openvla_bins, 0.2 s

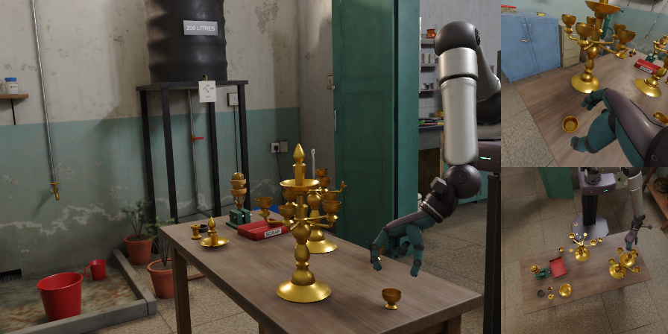R 317 219 974, -20 95 -23, -83 -4 56, 63, tips 15 8 124, 24 86 125, 7 86 125, -10 40 66, -21 39 60. Base. Camera 462, -5 -99 -15

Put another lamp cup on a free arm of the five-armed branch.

126 135 127 128 128 128 150 128 132 128 128 126 128 128 125 128 128 128 127 128 128 128 128 128 128
